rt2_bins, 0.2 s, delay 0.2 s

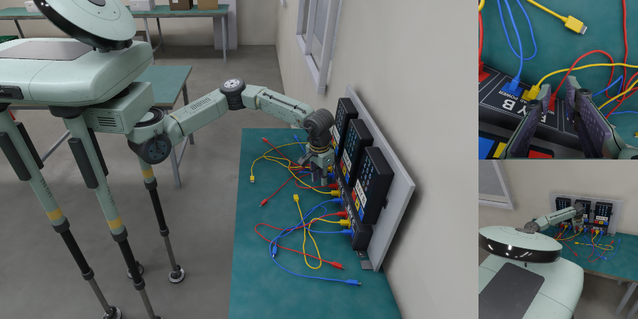R 807 85 85, 16 13 -98, -61 79 0, 22. Base. Camera 673 -767 777, -15 79 -59, 99 17 -2

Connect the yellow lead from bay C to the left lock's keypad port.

0 108 116 119 128 127 203 200 128 128 128
